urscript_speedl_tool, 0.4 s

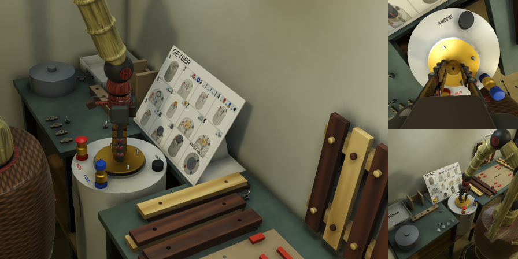R -161 922 1304, 0 100 0, 15 0 -99, 36. Base. Camera 986, 4 54 84, 100 -7 0

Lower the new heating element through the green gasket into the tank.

speedl(in_tool([0.000, 0.001, -0.001, 0.00, 0.00, 0.00]), a=5)
rq_move(162)
set_base([0.000, 0.000, 0.000])
